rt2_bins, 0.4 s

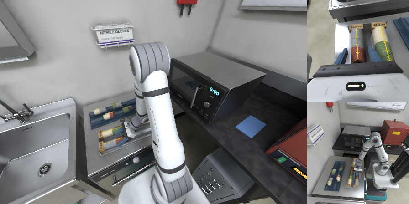R 400 142 54, 7 76 -64, 100 -8 1, 64. Base. Camera -2 111 673, 65 -35 -67, -47 -88 0

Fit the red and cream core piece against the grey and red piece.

0 155 121 169 112 130 85 85 128 128 128
